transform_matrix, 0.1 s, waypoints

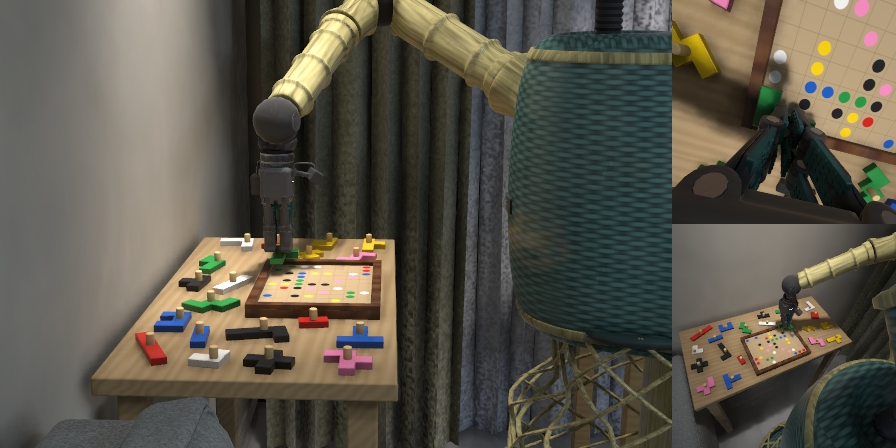R 612 -143 70, 0 0 -100, 1 100 0, 5. Camera 407 1597 502, 5 -97 -22, -100 -5 0
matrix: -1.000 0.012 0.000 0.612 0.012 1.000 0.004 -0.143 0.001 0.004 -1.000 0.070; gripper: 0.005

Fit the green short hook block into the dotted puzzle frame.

matrix: -1.000 0.013 0.000 0.613 0.013 1.000 0.005 -0.145 0.000 0.005 -1.000 0.053; gripper: 0.000
